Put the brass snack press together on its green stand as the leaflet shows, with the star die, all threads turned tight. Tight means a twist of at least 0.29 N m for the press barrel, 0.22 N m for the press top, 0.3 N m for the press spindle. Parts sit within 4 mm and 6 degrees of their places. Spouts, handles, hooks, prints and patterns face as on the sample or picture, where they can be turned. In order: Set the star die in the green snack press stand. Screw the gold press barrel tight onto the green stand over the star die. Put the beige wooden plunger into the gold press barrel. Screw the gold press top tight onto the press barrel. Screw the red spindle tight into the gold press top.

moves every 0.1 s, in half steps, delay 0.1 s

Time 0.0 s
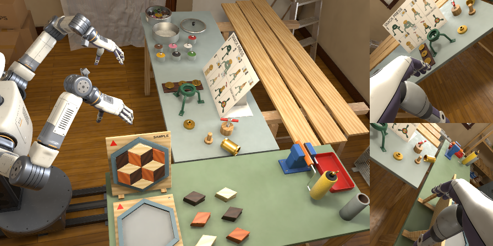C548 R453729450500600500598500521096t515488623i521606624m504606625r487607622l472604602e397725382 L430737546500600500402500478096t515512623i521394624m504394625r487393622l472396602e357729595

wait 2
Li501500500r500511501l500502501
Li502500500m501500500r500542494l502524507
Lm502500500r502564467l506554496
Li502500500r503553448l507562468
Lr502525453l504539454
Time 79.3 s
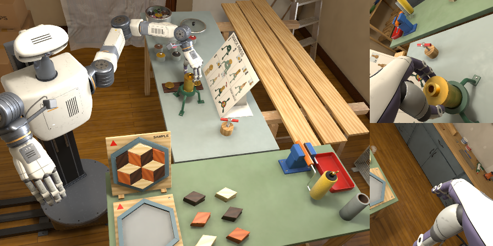C548 R429688355500600500569500428096t515488623i521606624m504606625r487607622l472604602e342684367 L529758559500600500439499579052t514489624i524421626m507423625r490458556l478458551e438723601

L498498499498582499500t502502500i500498500m500499500
Re501500498 L497498501500496500500t501504500i500496500m500497500e497504501
L498500503502420501500t500507500i500491500m500490500r500500502l500501501e435488514
L497498505502388501500t500507500i500491500m500488500r500500504l500501504
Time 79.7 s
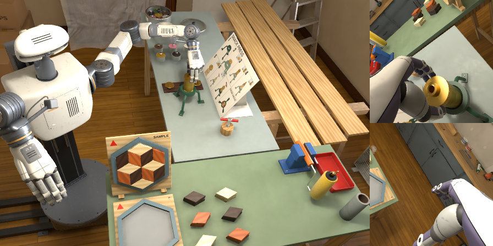C548 R429688355500600500569500428096t515488623i521606624m504606625r487607622l472604602e342684367 L529758559499600500463500593059t515493624i524418626m507420626r490459557l478459551e449727599

L498498503501388498500t500503500i500494500m500492500r500501503l500501503
L502498501499400497500t500499500r500501506l501502504e438434499
L502500501499408497500l501502503e457430492
L499500502501410498500m500501500r500500504l501501503e480428486
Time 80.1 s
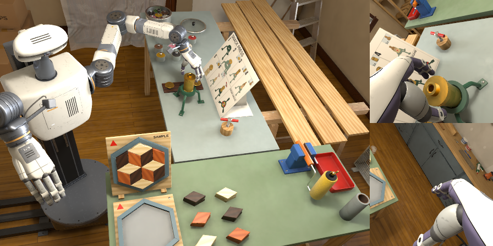C548 R429687355500600500569500428096t515488623i521606624m504606625r487607622l472604602e342684367 L529758560499600500409499542071t515497624i524411626m507410626r490460562l479461556e433717601

L497500501500412500500r500500502e503466492
L498498499498412499500r500500502l500500502e523496499
L500500500498404499500
L501500503500396500500e568472486
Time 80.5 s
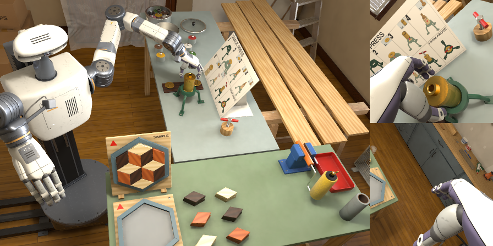C548 R428688355500600500569500428096t515488623i521606624m504606625r487607622l472604602e342684367 L529758560500600500402500478070t515496624i524411626m507411626r490460565l479461559e432709599

L499502502502392501500
L498502499502388501500
L497502498500384500500e609486465
L497502498499384502500e600466452
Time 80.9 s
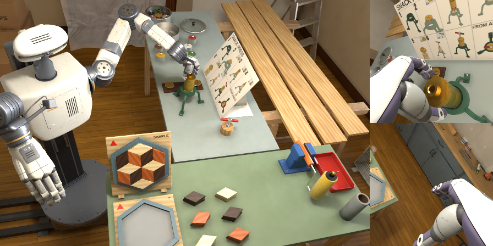C548 R429688355500600500569500428096t515488623i521606624m504606625r487607622l472604602e342684367 L528758560501600500447500416070t515496624i524411626m507411626r490460566l479461559e449704595

L496502499501384503500e588442439
L497502498501386503500t500494500i500503500m500505500e574432430
L498500496501384503500i500504500e563432425
L498500496499390502500m500505500e550434423
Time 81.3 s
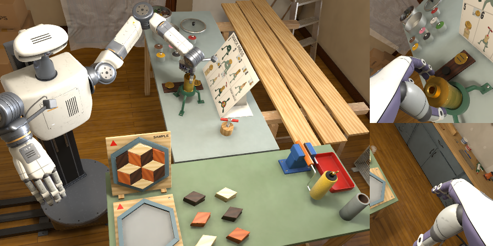C548 R429688355500600500569500428096t515488623i521606624m504606625r487607622l472604602e342684367 L528758560500600500527500404065t515493624i524412626m506414626r490460566l479461559e467694584

L499500497500428500500t500500501i500504500m500505500e529456447
L503498499500472500500t500500501i500504500m500505500
L501498503t500501500i500504500m500505500
Lt500502500i500505500m500506500
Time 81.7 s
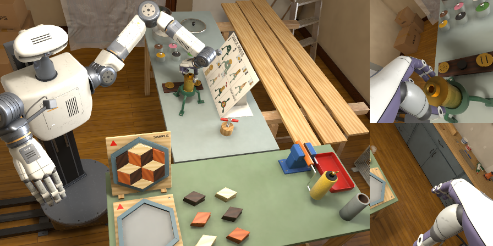C548 R429688355500600500569500428096t515488623i521606624m504606625r487607622l472604602e342684367 L528758559499600500565501424059t515493625i524417626m506420626r490460566l479461559e474685573

Lt500503500i500505500m500506500
Li500505500m500501500
Li500505500
Lt501494500i499503500m500505499
L500500500501520498500t501485500i499506499m500509498r500500497l500499498e490478490
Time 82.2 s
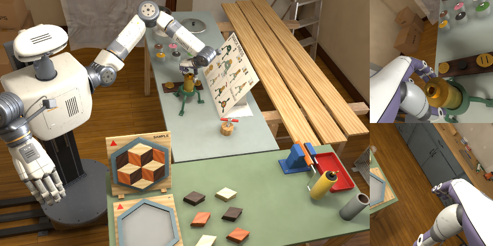C548 R429687355500600500569500428096t515488623i521606624m504606625r487607622l472604602e342684367 L527758560499600500565501424058t514496625i524422626m506422626r490460566l479461559e474685573

L502500501499564497500t501479498i499510498m500512497l501500497e470460491
L502500501500600500500r500500497l501499497
L502500501500614500500t501480498i499511498m500512497r500500497l501499497e433488534
L503498502500614500500t500481498r500500497
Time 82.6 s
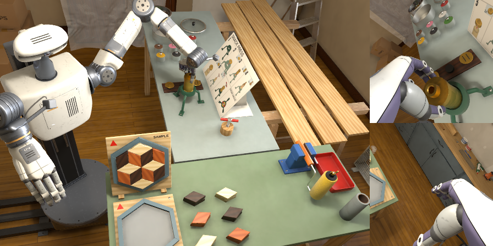C548 R429688355500600500569500428096t515488623i521606624m504606625r487607622l472604602e342684367 L528758560500600500520500402053t516491625i524423625m506424626r490460563l479461556e468679573

L503498502500614500500r500500497l500500498
L503498499500616500500r500500497l500500498
L501498498500614500500
L501498498498610499500t499481498r500499497l500499498
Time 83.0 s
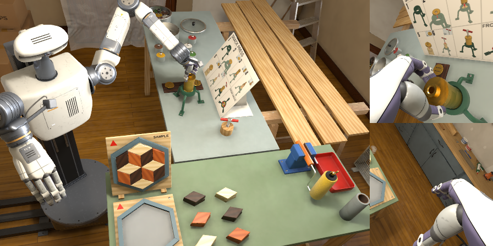C548 R429688355500600500569500428096t515488623i521606624m504606625r487607622l472604602e342684367 L529758561499600500441500420053t516491625i524423625m506424626r490460559l479460554e451679582

L499498497498602499500
L499498497498594499500
L499498497500586500500r499499499l500499499
L498498499500582500500e465580544
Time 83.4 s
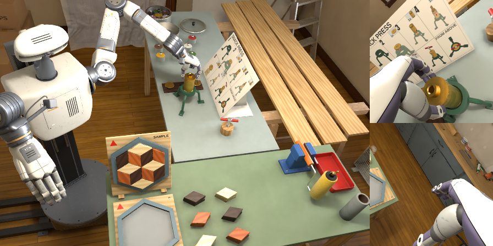C548 R429688355500600500569500428096t515488623i521606624m504606625r487607622l472604602e342684367 L529759560499600500402499480053t516491625i524423625m506424626r491459557l479459552e434686590

L498498499498580499500e482628555
L498498499497584501500t498482498m500513496r500498499e503660553
L498498499499588502500e526642532
L498498499499598502500
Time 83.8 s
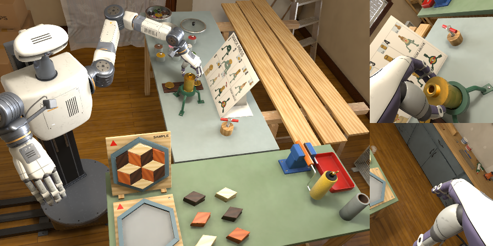C548 R429687355500600500569500428096t515488623i521606624m504606625r487607622l472604602e342684367 L530759560500600500408500538053t516491625i524423625m506424626r490458556l478458551e430709599

L497498498499606502500
L497498498499614502500t499491499i499506499m500507498
L496498499499616502500t501500500i500500501m500501500
L497498501499566502500t500502500i500498500m500498500
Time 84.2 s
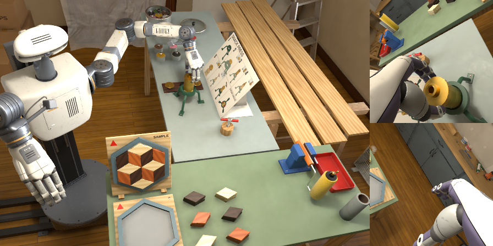C548 R429688355500600500569500428096t515488623i521606624m504606625r487607622l472604602e342684367 L529759559500600500461500592053t515491624i524422625m507423626r490457556l478458551e443726600

L498498503501478503500t500504500i500496500m500496500
L497498505501412503500t499508500i500490500m500487500r500501502l500501501
L497496505500388500500t499506500i500489499m500487499r500503504l500501504e412462512
L499498502498388499500t499501500i500493500m500492500r500501505l500501503
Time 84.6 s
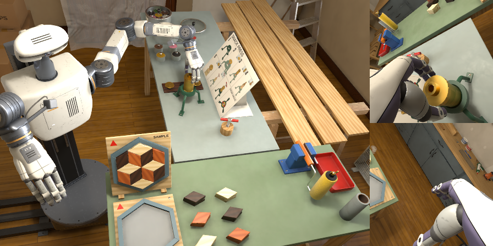C548 R429688355500600500569500428096t515488623i521606624m504606625r487607622l472604602e342684367 L529759560499600501442499582067t516497625i524415626m507415626r490458557l478459552e443725600

L500500500498400499500t500497500i500498500m500499500r500501503l501501505e445434496
L500500500500408500500t500497500i500501500r500499504l500500503
L500500500500412500500l500500503e485430487
L497500501498416499500r500499503l500500502e506478495
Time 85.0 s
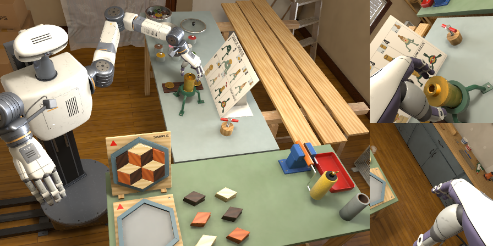C548 R429688355500600500569500428096t515488623i521606624m504606625r487607622l472604602e342684367 L529759560499600501403499524070t515496625i524411625m507411626r490459562l478460557e431711600

L499498502498412499500r500500502e526498498
L501500503500404500500
L499502502500396500500r500501501l501501501e572470484
L498500499500392500500r500501501
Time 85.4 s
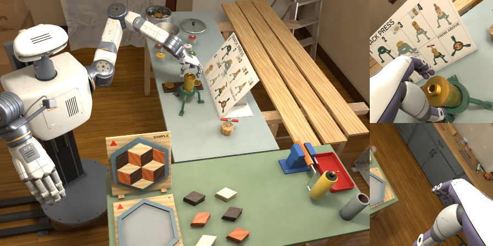C548 R429687355500600500569500428096t515488623i521606624m504606625r487607622l472604602e342684367 L529758561500600500409500459070t515496625i524411625m507411626r490459564l478460558e435706598

L498500499500386500500
L497502501501384503500r500501501
L498502499501386503500e602478453
L497502498501384503500e589450440
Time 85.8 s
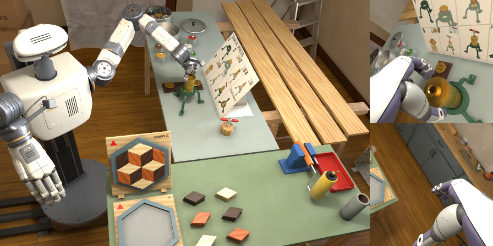C548 R429688355500600500569500428096t515488623i521606624m504606625r487607622l472604602e342684367 L528758560501600500467500406070t515496625i524411625m507411626r490460566l479461559e455703593

L495502497501384503500t500496500i500506500m500505500e575436433
L496500495499384502500e561434428
L498500496499392502500t500496500m500505500e548436426
L501500498500432500500t500496500i500505500m500505500e528460451
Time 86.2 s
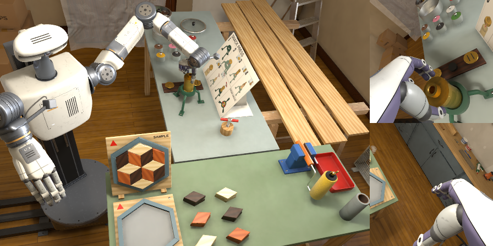C548 R429688355500600500569500428096t515488623i521606624m504606625r487607622l472604602e342684367 L527758560500600500549500413062t515493625i524416625m506415626r490460566l479461559e471691580

Lt500501500i500505500m500506500
Lt500501500i500505500m500506499
Li500505500m500506499
Li500499500m500506500
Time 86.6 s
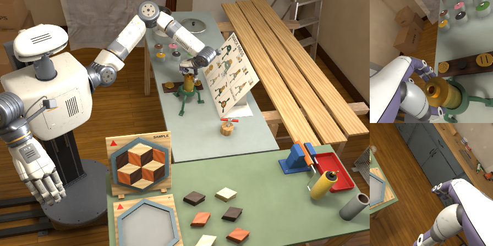C548 R429687355500600500569500428096t515488623i521606624m504606625r487607622l472604602e342684367 L527758560500600500565500424057t515493624i524421625m506421625r490460566l479461559e474686574

Lt500499500i499500500m499500500
L500500500500524500500t501490500i499504500m500503499r500500499l500500499e489484495
L502500501500568500500t501482499i499509499m500507498r500500497l500500497
L501500503500602500500t501479498i499511498m500510497l501500497
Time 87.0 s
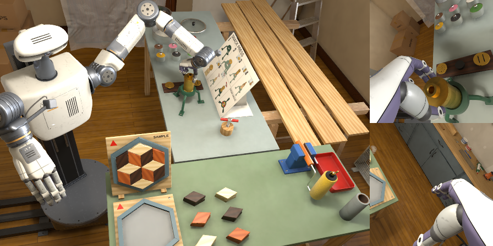C548 R429688355500600500569500428096t515488623i521606624m504606625r487607622l472604602e342684367 L528759560500600500555500416055t515492625i523422625m506423625r490460565l479461559e473685573

L501498503500614500500r500500497
L502498504500614500500t500479497i499513498m500512497r500500497l501499498e421478531
L503498502500614500500l500500498
L502498501501614498500i499512499m500511498r500500497l500500498
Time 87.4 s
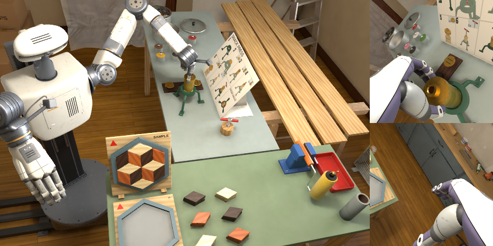C548 R429687355500600500569500428096t515488623i521606624m504606625r487607622l472604602e342684367 L528759560499600500476500403052t516491624i523423625m506424625r490460562l479460555e460680578

L503498499501614498500m500510498r500500497l500500498
L501498498500610500500
L500498500500600500500i499512498m500511497r500499498l500499498
L501500498498592499500
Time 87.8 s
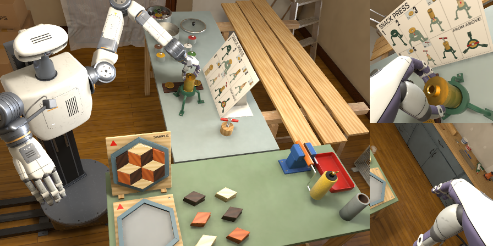C548 R429688355500600500569500428096t515488623i521606624m504606625r487607622l472604602e342684367 L529759560499600500413500450052t516490624i524422626m506423625r491460559l479460553e441682587

L501498498498586499500e453548531
L500498500498582499500t499480498r499499499l500499499e467590545
L500498500500580500500e484634555
L500498500499584502500e508658549
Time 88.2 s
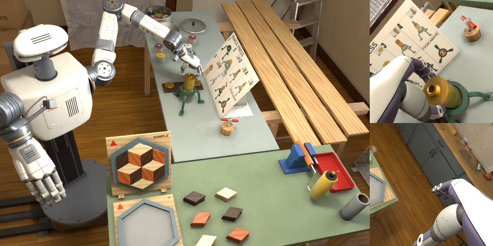C548 R429688355500600500569500428096t515488623i521606624m504606625r487607622l472604602e342684367 L529759560501600501400500510052t516490624i524422626m506423625r490459557l478459552e430694594

L500498500499590502500r500499499l500499499e529634529
L498500499499598502500
L498498499501608503500
L497498498501612503500r500499499
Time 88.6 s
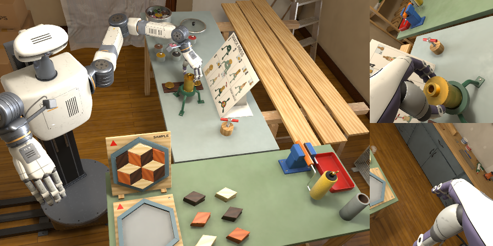C548 R429688355500600500569500428096t515488623i521606624m504606625r487607622l472604602e342684367 L529759560501600500428500570052t516490624i524422626m506423625r490458556l478458551e435721601

L497500498499616502500t498481498m500511497
L497498498499616502500t499491499i500506499m500505499
L496498499501616503500t501500500i500499500m500499500r500501500
L497498501501558503500t501502500i500497500m500498500
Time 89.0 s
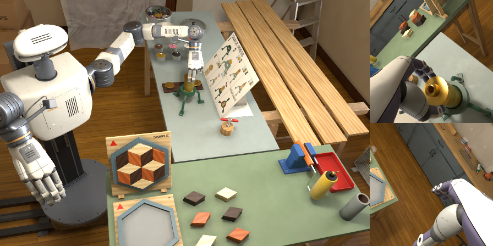C548 R429688355500600500569500428096t515488623i521606624m504606625r487607622l472604602e342684367 L529759559501600500503500600053t515490624i524422626m506423626r490457556l478458551e453727598

L501498503501468503500t501504500i500496500m500496500
L499498504499406502500t499508500i500490500m500488500r500501502l500501502
L497498505499388502500t499507500i500490500r500501506l500501503
L499498502500384500500t499502500i500494500m500493500r500501505l501502506
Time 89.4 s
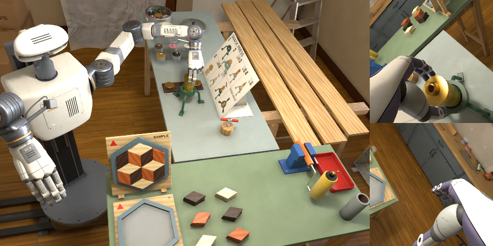C548 R429688355500600500569500428096t515488623i521606624m504606625r487607622l472604602e342684367 L529759560500600500478500598067t516496624i524414626m506414626r490459557l478459552e452727598

L502498501500384500500t500498500i500499500m500499500l500501504
L502498501498390499500t500497500r500500502
L499498502498402499500r500500502l500500502
L497498501498410499500
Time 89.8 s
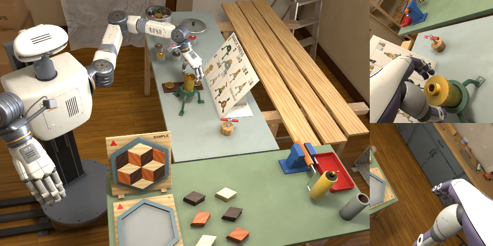C548 R429688355500600500569500428096t515488623i521606624m504606625r487607622l472604602e342684367 L529759560499600501414499552070t515496624i524410626m506411626r490460562l478460556e434717601

L498500499498414499500r500500502e486426481
L498502499500414500500r500500502l500500501e507474493
L500502500500410500500r500500502e535526505
L501500503500398500500r500500502l500500501e560530504
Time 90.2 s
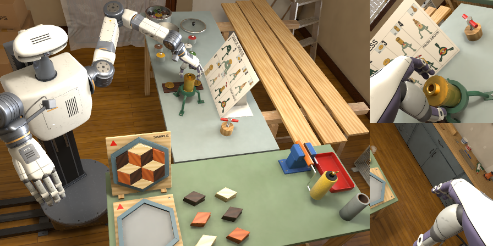C548 R428688355500600500569500428096t515488623i521606624m504606625r487607622l472604602e342684367 L528759560499600500400499492070t515496624i524411626m506411626r490460564l478460558e431704598

L501498503500388500500l501501502
L499500502500388500500
L497500498502390501500
L497500498502388501500e603474459
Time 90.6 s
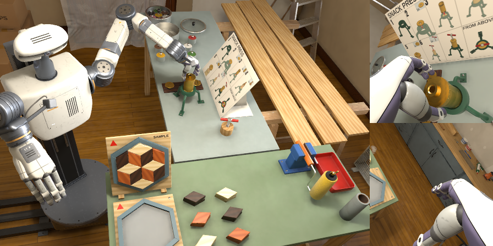C548 R429688355500600500569500428096t515488623i521606624m504606625r487607622l472604602e342684367 L528759561500600499435500424070t515495624i524411626m506411626r490460566l479461560e445705596

L496502499501384503500e596450444
L496504499501384503500e584434434
L497502498501384503500e573432429
L498500496499384502500e560432422
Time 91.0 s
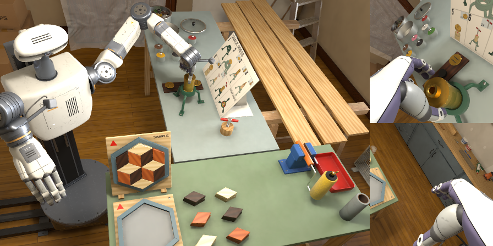C548 R429687355500600500569500428096t515488623i521606624m504606625r487607622l472604602e342684367 L528759560500600500513500401070t515495624i524411626m506411626r490460566l479461560e465696586

L498500496499386502500t500495500i500504500m500505500e549432417
L499500497500386500500e545432409
L502498497500398500500t500495500m500505500e536446418
L502498497500440500500t500501500i500504500m500505500
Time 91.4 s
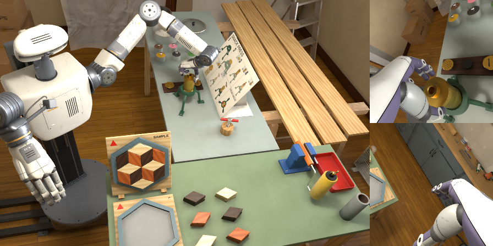C548 R429687355500600500569500428096t515488623i521606624m504606625r487607622l472604602e342684367 L527759560500600500582500442063t515493624i524414626m506415626r490460566l479461560e476682569

Li500504500m500505500
Li500504500m500505500
L498500503500500500500i500505500m500506500
Li500505500m500506500
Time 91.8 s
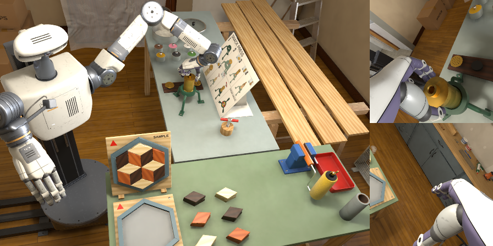C548 R429687355500600500569500428096t515488623i521606624m504606625r487607622l472604602e342684367 L528759559500600500590500457059t515494624i524418626m506421626r490460566l479461560e478678563

Li500505500m500506500
L502500501500514500500i500505500m500500499e498484484
L502500501498554499500t500496500i499502500m500503499e486464474
L502500501500594500500t501485500i499507499m500508498r500500498l500500498
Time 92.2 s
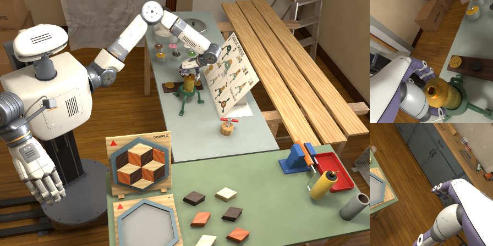C548 R429687355500600500569500428096t515488623i521606624m504606625r487607622l472604602e342684367 L527759560500600500587500450057t515494624i524422626m506423626r490460566l479461560e478677562

L501500503500612500500t502473497i499513497m500514496r500500497e453478519
L501500503500614500500t502466494i499518496m500518494l501500497
L502500504500616500500t501467494r500500497l501499497e432510568
L503500502500616500500t501465493i498519496m500518494r500500497e425520575
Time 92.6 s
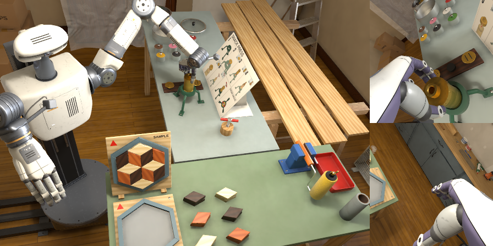C548 R429688355500600500569500428096t515488623i521606624m504606625r487607622l472604602e342684367 L528759560500600500525500403052t516491625i524423625m506425625r490460563l479461557e469672564

L503500502501614498500l500500498
L503498499501614498500r500500497l500500498
L501498498501612498500
L501500498500610500500r500500497l500499498
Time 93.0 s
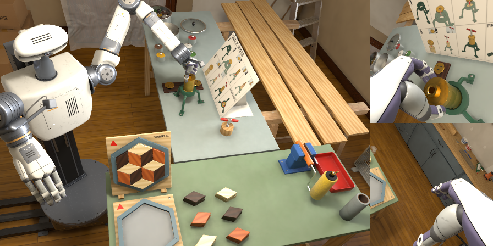C548 R429688355500600500569500428096t515488623i521606624m504606625r487607622l472604602e342684367 L529759561500600500445499416052t515491625i524423625m506424625r491460560l479460555e452675577

L501500498500602500500
L498498499501594498500r499499498l500499498
L498498499501588498500
L500498500499580497500e460572545
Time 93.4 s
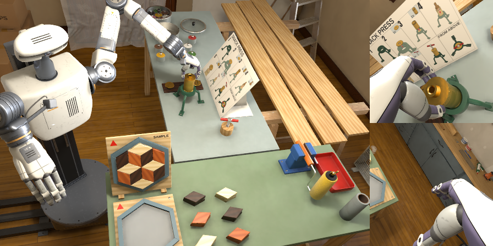C548 R429688355500600500569500428096t515488623i521606624m504606625r487607622l472604602e342684367 L529759560499600500403499474052t515490625i525423626m506424625r490459558l479459552e436681586

L500498500498578499500t501467493m499519494r500499499l500499499e472620563
L500500500498582499500e489656565
L498500499500584500500e511636544
L498500499500588500500r500498499
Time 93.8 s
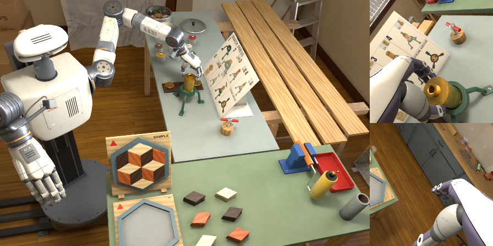C548 R429687355500600500569500428096t515488623i521606624m504606625r487607622l472604602e342684367 L529759560500600500405500532052t516490624i524423626m506424625r490459556l478458551e430703598

L498500499499598502500
L497498501499606502500
L497498501499612502500
L496498499499610502500
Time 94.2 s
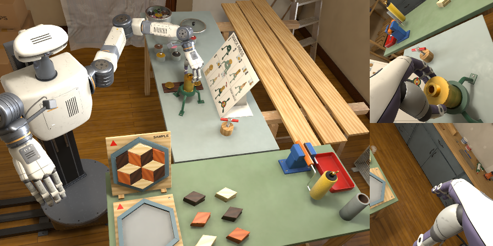C548 R429688355500600500569500428096t515488623i521606624m504606625r487607622l472604602e342684367 L530759559500600501449499586051t519490624i524422626m504425625r490457556l478458551e440721600

L494498498499596502500t494468493
L493498500499580502500
L492498502499564502500t487467494m502516495
L493498503499550502500t484467493i500521496
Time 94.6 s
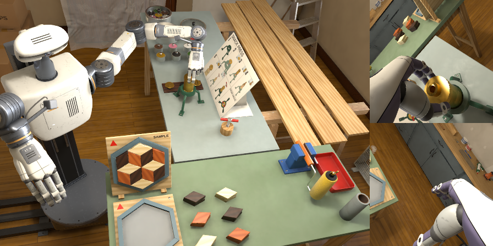C548 R429688355500600500569500428096t515488623i521606624m504606625r487607622l472604602e342684367 L530759559501600500509500600050t524490624i522422626m504427625r490457556l478458551e456725597

L489500502501530503500
L488500504t487468493
Lt503468493i500519496
hold
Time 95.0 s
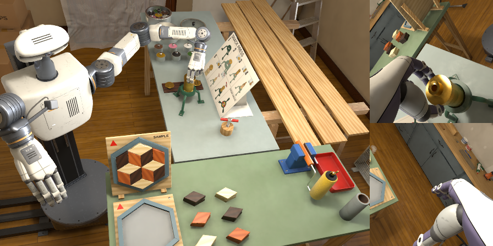C548 R429688355500600500569500428096t515488623i521606624m504606625r487607622l472604602e342684367 L531759558502600500524500597048t514489624i522422626m505429625r490457556l478458551e461725595

Lt503477497i500514498m501510497
Lt499493500i500504500m500503500
L484496506t498501500i500499500m500499500
Lt498503500i500497500m500496500
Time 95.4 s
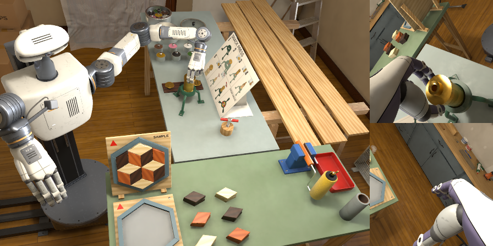C548 R429688355500600500569500428096t515488623i521606624m504606625r487607622l472604602e342684367 L531759558501600500525500597050t515490624i522421626m504428625r490457556l478458551e462725595

L488498507501504503500t500504500i500495500m501494500
Lt502509499i501488499m502484499r500501502l500500503
Lt502506500i501490500m502484499r500502506l501502505
L500500500t501502500i501496500m502487499r500502504l500501503
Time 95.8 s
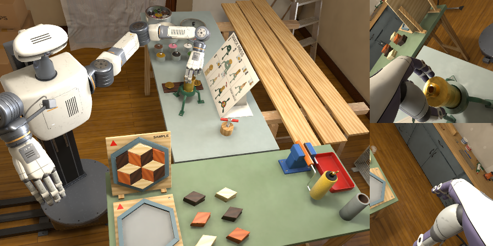C548 R429688355500600500569500428096t515488623i521606624m504606625r487607622l472604602e342684367 L529759559501600500527500596067t514496624i522412625m505416626r490458557l478458552e461725595

Li501501500m501498500r500502506l501502505
Lt500497500m500503500r500501505
L500500500500488500500
L500500500500448500500m500502500l500500502
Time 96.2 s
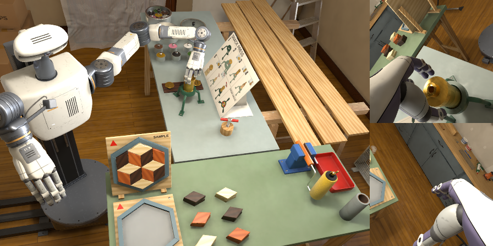C548 R429688355500600500569500428096t515488623i521606624m504606625r487607622l472604602e342684367 L529759559500600500526500597070t514496624i524411625m506410625r490460564l479461558e462725595

L499502502500410500500r500500501l500500501
L497500501500390500500r500500501
L497498501500386500500e399466521
L498498499498388499500
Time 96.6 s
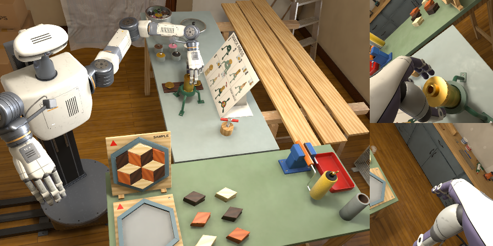C548 R429687355500600500569500428096t515488623i521606624m504606625r487607622l472604602e342684367 L529759559499600501463499593069t515495624i524411625m506411625r490460566l479461559e448723599

L500500500498392499500
L501500498499402497500
L501500498499412497500
L499498497499418497500
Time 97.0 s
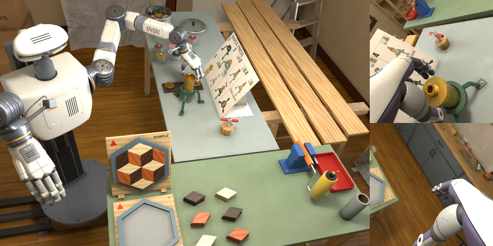C548 R429688355500600500569500428096t515488623i521606624m504606625r487607622l472604602e342684367 L529759559499600501410499543069t515495624i524411625m506411625r490460566l479461559e432710599

L499500497500420500500e500414468
L499500497499420502500e516464484
L501490498498428499500e523506501
L503462502499446497500e520518506
